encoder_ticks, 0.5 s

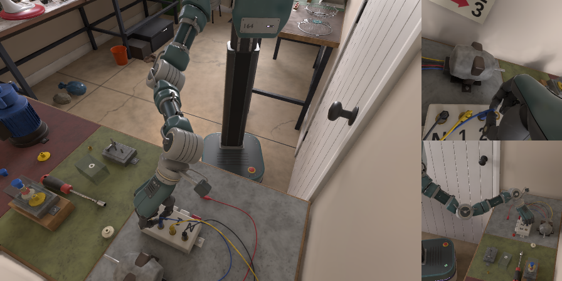R joints 52 24 -37 62 9 -83 71, 714 -282 68, 5 4 -100, 60 -80 0, 0, tips 18 38 105, 19 54 107, 7 44 73, -10 40 65, -21 39 59. Torso joints 688. Base. Camera 970 -160 655, -67 1 -74, 0 100 2
2643,2323,1622,2751,2156,1102,2860,0,18,38,105,19,54,107,7,44,73,-10,40,65,-21,39,59,688,0,0,2048

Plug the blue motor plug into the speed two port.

2637,2320,1621,2738,2152,1118,2863,0,17,38,107,18,57,109,7,44,74,-10,40,66,-21,39,59,688,0,0,2048
